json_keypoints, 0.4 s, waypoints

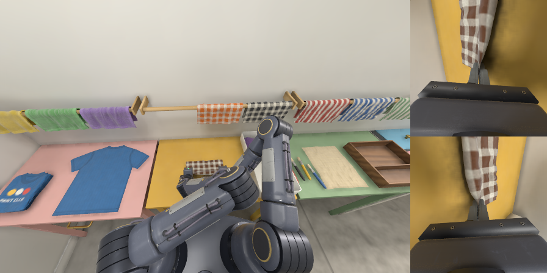R 440 -121 26, 69 1 -72, 72 0 69, 3. L 439 68 26, 69 0 -72, -72 0 -69, 2. Base. Head -3 49. Camera 51 -6 804, 66 -3 -75, -5 -100 0
{"right": {"points": [357.7, -121.8, 112.9, 432.2, -121.0, 18.2, 448.6, -120.9, 33.7]}, "left": {"points": [356.4, 68.2, 113.0, 431.4, 68.5, 18.6, 447.6, 68.5, 34.2]}, "base": [0.0, 0.0, 0.000], "head": [-0.052, 0.849]}

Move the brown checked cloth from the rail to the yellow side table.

{"right": {"points": [356.5, -120.9, 111.6, 427.1, -120.5, 13.1, 452.1, -120.3, 37.0]}, "left": {"points": [354.8, 68.1, 111.3, 426.1, 68.4, 13.3, 450.8, 68.4, 37.3]}, "base": [-0.1, 0.2, 0.000], "head": [-0.054, 0.849]}
